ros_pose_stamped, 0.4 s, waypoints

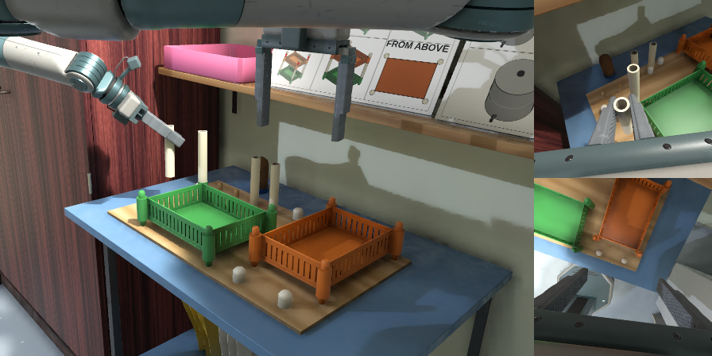R 502 -315 1089, 0 0 -100, 0 -100 0, 128. L 691 129 946, 64 -43 -64, -56 -83 -1, 22. Base. Camera -186 -693 1275, 80 50 -34, 55 -84 4
right_pose: {position: {x: 0.5017, y: -0.3154, z: 1.0889}, orientation: {x: -1.000, y: 0.000, z: 0.001, w: 0.001}}
right_gripper: {position: 0.1280}
left_pose: {position: {x: 0.6912, y: 0.1291, z: 0.9458}, orientation: {x: 0.864, y: -0.269, z: 0.407, w: 0.122}}
left_gripper: {position: 0.0219}
base: {forward: 0.0000, left: 0.0000, turn_left: 0.000}

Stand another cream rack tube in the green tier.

right_pose: {position: {x: 0.5016, y: -0.3154, z: 1.0892}, orientation: {x: -1.000, y: 0.000, z: 0.001, w: 0.001}}
left_pose: {position: {x: 0.5888, y: 0.1059, z: 0.9615}, orientation: {x: 0.853, y: -0.304, z: 0.401, w: 0.141}}
left_gripper: {position: 0.0003}
base: {forward: 0.0000, left: -0.0001, turn_left: 0.000}
